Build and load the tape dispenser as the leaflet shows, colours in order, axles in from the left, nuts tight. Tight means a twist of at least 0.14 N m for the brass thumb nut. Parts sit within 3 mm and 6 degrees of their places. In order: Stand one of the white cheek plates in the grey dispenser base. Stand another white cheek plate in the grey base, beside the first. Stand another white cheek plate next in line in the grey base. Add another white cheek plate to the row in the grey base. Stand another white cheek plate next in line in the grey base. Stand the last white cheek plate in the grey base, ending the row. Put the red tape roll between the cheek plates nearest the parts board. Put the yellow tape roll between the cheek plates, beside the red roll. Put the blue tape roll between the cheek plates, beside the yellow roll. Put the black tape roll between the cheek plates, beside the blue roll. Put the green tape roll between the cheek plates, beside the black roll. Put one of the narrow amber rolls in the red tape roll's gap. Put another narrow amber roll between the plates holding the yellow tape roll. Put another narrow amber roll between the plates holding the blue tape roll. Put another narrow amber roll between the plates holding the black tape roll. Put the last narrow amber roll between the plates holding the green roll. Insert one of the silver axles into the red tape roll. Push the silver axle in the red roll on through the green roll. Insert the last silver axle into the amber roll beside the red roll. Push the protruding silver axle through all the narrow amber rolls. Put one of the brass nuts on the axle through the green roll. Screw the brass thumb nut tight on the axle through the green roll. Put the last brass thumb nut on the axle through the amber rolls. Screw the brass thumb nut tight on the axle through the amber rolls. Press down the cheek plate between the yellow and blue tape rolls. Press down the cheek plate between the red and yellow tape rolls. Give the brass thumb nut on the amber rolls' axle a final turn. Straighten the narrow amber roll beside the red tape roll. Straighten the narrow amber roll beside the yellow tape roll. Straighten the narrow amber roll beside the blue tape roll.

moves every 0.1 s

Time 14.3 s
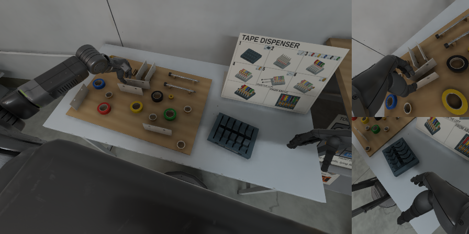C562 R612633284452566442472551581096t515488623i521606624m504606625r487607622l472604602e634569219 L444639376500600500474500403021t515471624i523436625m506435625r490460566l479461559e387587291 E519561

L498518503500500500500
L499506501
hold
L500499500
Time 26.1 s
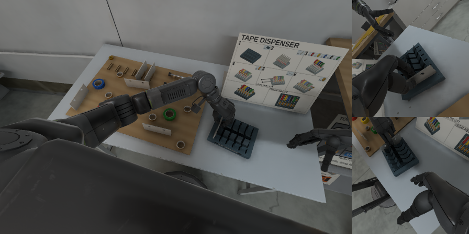C562 R612633284452566442471551581096t515488623i521606624m504606625r487607622l472604602e634569219 L549652325507600496413508549006t515464624i524443626m507444626r490457556l478458551e455606313 E519561

L499489499m500491500r500501504
L499483500t500505500r500502507l501502506
L498480500
L491473499500505500500r500500503l500500503
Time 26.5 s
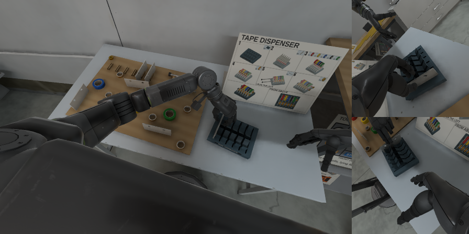C562 R612633284452566442471551581096t515488623i521606624m504606625r487607622l472604602e634569219 L549646325507600496413508548020t515471624i524436626m507435626r490459563l478461557e454605314 E519561

L481469498499511500500r500500502l500500502
L465473497499521499500r500500502
L450482496499531499500
L441487496498536500500r500500502l501500501
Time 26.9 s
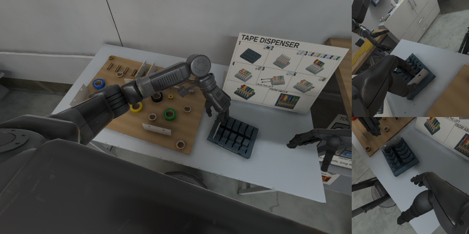C562 R612633284452565442471551581096t515488623i521606624m504606625r487607622l472604602e634569219 L536636324506600494430509571021t515471624i524435626m507435626r490459565l478461558e447600319 E519561

L439489495498538500500
L437491494499538500500
L435495494500538500500e472481509
L432502494502536501500e463471512
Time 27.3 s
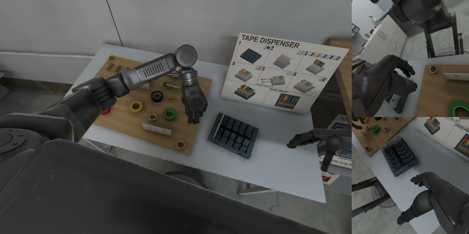C562 R612633284452565442471551581096t515488623i521606624m504606625r487607622l472604602e634569219 L511633322503600491475509596021t515471624i524435626m507435626r490459566l479461559e437595322 E519561

L429510495505535501500e457467510
L433517495506531500500e460475502
L442520495505526500500e466486495
L461520497503517501500
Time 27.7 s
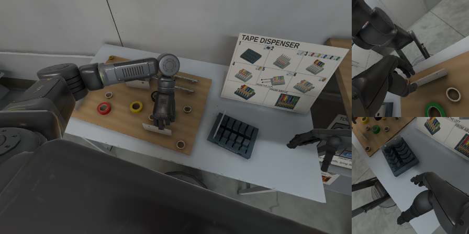C562 R612633284452566442471551581096t515488623i521606624m504606625r487607622l472604602e634569219 L484639321501600499520501598021t515471624i524435626m507435626r490459566l479461559e420584323 E519561

L482517498501508501500
L495510500
hold
hold
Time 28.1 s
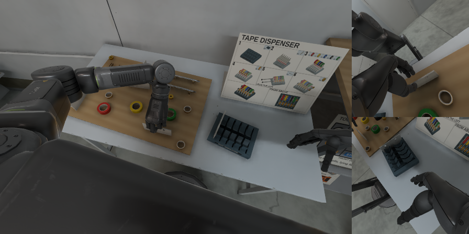C562 R612633284452566442471551581096t515488623i521606624m504606625r487607622l472604602e634569219 L480644320500600500527500596021t515471624i524435626m507435626r490459566l479461559e418585322 E519561

L499499499
L499501499t500497500i500504500m500504500
L499510499t500495500i500506500m500506500
L499519499t500495500i500507500m500506500
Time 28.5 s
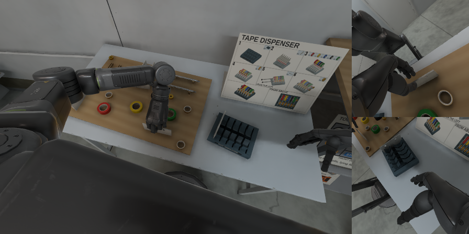C562 R612633284452566442471551581096t515488623i521606624m504606625r487607622l472604602e634569219 L480647320499600500526500596013t515468624i524440626m507439626r490459566l479461559e419586322 E519561

L499521499t500495500i500507500m500506500
L499517500501500499500t500495500i500507500m500506500
L499509499t500495500i500507499m500506499
Lt500495500m500506499
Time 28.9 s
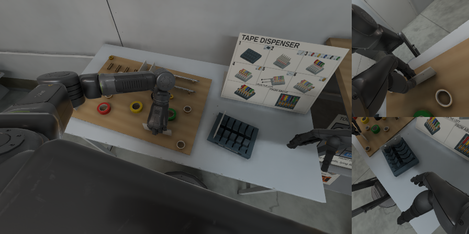C562 R612633284452566442471551581096t515488623i521606624m504606625r487607622l472604602e634569219 L480653320500600500526500596002t515463625i524447626m507446625r490459566l479461559e420588320 E519561

L499500500t500497499i499503499m500502499
Lt501491496i498505498m499503498r500500498l500500499
Lt502485494i498508497m499505497r500500497l500500497
Lt502484494i498509497m499506497
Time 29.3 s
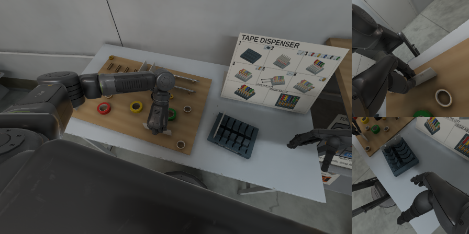C562 R612633284452566442471551581096t515488623i521606624m504606625r487607622l472604602e634569219 L480653320500600500526500596000t515462624i524448626m506447625r490459564l479460557e419588320 E519561

Lm500507497r500500497l501500497
Lr500500497
Ll501499498
L499498500r500500497l500500498
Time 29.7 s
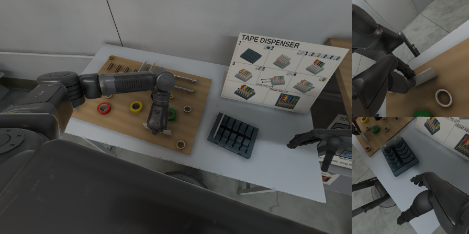C562 R612633284452566442471551581096t515488623i521606624m504606625r487607622l472604602e634569219 L480653320500600500526500596000t515462624i524448626m507447625r490459561l479460555e420588320 E519561

L499491500
L499482500r500499497l500500498
L499469500
L501460500e496480509
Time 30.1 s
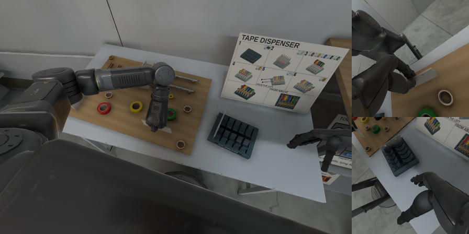C562 R612633284452566442471551581096t515488623i521606624m504606625r487607622l472604602e634569219 L480643320500600501526499596000t515462624i524449626m507447625r490459558l479460552e418586321 E519561

L509460500500495500500r500499498l500499499e501476513
L521467500500489500500e509483512
L540480500500479499500
L556491501500471499500
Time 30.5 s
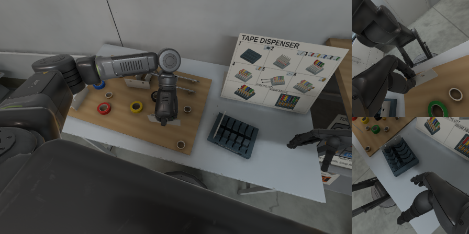C562 R612633284452566442472551581096t515488623i521606624m504606625r487607622l472604602e634569219 L492632320501600501505499600000t515462624i524449626m507447625r490458556l478459551e422580326 E519561

L564497502500467499500
L565498502501466498500
L566499501501466498500
L566499501501465497500
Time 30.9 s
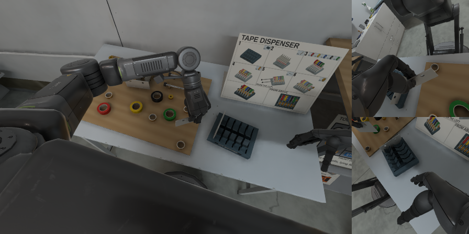C562 R612633284452566442471551581096t515488623i521606624m504606625r487607622l472604602e634569219 L520632321501600502458499591000t515462624i524449626m507447625r490458556l478459551e436584328 E519561

L566498501501465497500
L566498501501465498500
L564500502501467498500
L558503502502470498500
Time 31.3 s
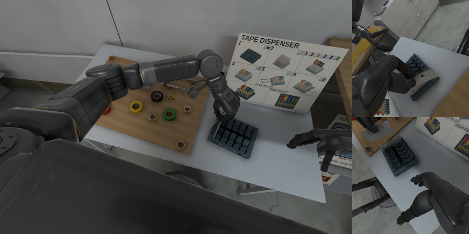C562 R612633284452566442471551581096t515488623i521606624m504606625r487607622l472604602e634569219 L547632322501600503421499561000t515462624i524449626m507447625r490458556l478459551e451588327 E519561

L540511501502479498500
L522518500501488498500
L508519500501494498500
L501515500
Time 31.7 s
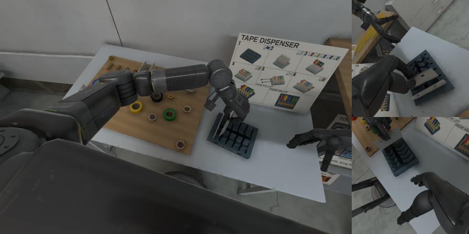C562 R612633284452566442471551581096t515488623i521606624m504606625r487607622l472604602e633569219 L556638322502600504412500547000t515462624i524449626m507447625r490458556l478459551e458591324 E519561

L499508499
hold
hold
hold
L499499500499498498500
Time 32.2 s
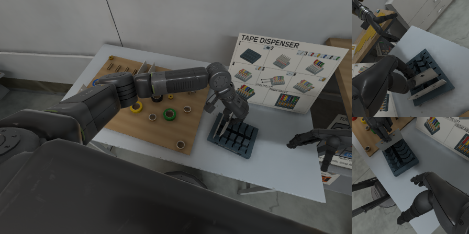C562 R612633284452566442471551581096t515488623i521606624m504606625r487607622l472604602e634569219 L556640322502600505412500547000t515462624i524449626m507447625r490458556l478459551e458593324 E519561

L498500500498497496500
L498501500497496495500
L498501499497496495500
L499503499498497496500
